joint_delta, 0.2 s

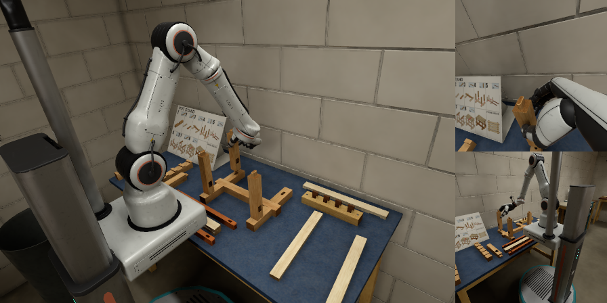R joints 7 24 128 -62 -48 106, 598 145 213, -1 70 -71, 100 1 -1, 30, tips 21 42 176, 34 92 177, 10 93 177, -14 61 80, -31 60 73. Torso joints 588. Base. Camera -234 -681 804, 60 64 -47, 69 -72 -10

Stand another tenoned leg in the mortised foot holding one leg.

R497502502503508496485t503532489i497482494m499482493r500500500l501499500 B500500500
